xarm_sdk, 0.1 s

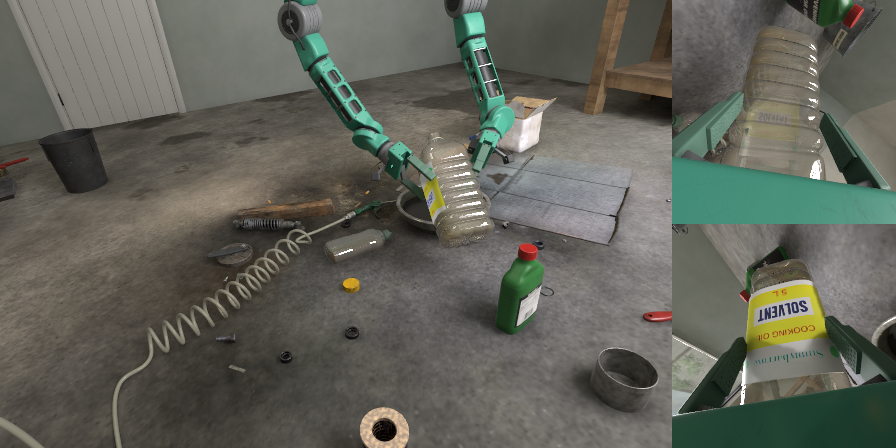R 248 -22 263, 71 51 -48, -58 4 -81, 104. L 256 110 267, 64 -62 -46, 55 -6 84, 104. Base. Camera 1233 -409 772, -86 10 -51, 17 98 -9
right.set_servo_cartesian([247.6, -22.4, 263.2, -120.6, 18.9, -65.0])
right.set_gripper_position(850)
left.set_servo_cartesian([255.9, 110.1, 267.1, 118.7, 17.6, 55.3])
left.set_gripper_position(850)
base.move(0.0, 0.0, 0.0)

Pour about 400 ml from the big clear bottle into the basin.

right.set_servo_cartesian([242.4, 10.0, 287.3, -112.2, 15.4, -61.9])
left.set_servo_cartesian([249.9, 124.4, 286.7, 109.9, 13.9, 51.4])
base.move(0.2, 0.0, 0.0)
